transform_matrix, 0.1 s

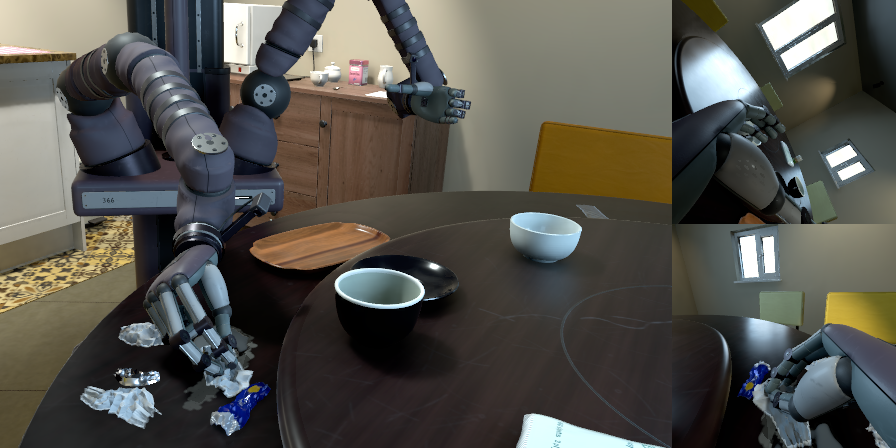R 905 37 -16, 65 31 -70, 67 -67 32, 0, tips 14 38 140, 24 43 141, 7 49 142, -9 35 61, -23 34 55. L 365 458 209, 76 -63 15, -64 -77 3, 114, tips 15 24 137, 21 -109 141, 4 -109 141, -13 -110 136, -28 -111 118. Camera 1516 -4 359, -91 24 -33, 24 97 5
right matrix: 0.370 0.667 0.647 0.905 0.668 -0.675 0.313 0.037 0.645 0.317 -0.695 -0.016; gripper: 0.000; thumb: 0.014 0.038 0.140; index: 0.024 0.043 0.141; middle: 0.007 0.049 0.142; ring: -0.009 0.035 0.061; little: -0.023 0.034 0.055
left matrix: -0.097 -0.643 0.760 0.365 0.118 -0.765 -0.633 0.458 0.988 0.029 0.150 0.209; gripper: 0.114; thumb: 0.015 0.024 0.137; index: 0.021 -0.109 0.141; middle: 0.004 -0.109 0.141; ring: -0.013 -0.110 0.136; little: -0.028 -0.111 0.118

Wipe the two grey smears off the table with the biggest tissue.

right matrix: 0.369 0.667 0.647 0.913 0.668 -0.674 0.314 0.033 0.646 0.317 -0.694 -0.016; thumb: 0.015 0.047 0.138; index: 0.023 0.039 0.139; middle: 0.006 0.043 0.139; ring: -0.009 0.035 0.060; little: -0.023 0.034 0.054
left matrix: -0.098 -0.643 0.760 0.365 0.117 -0.765 -0.633 0.459 0.988 0.027 0.150 0.209
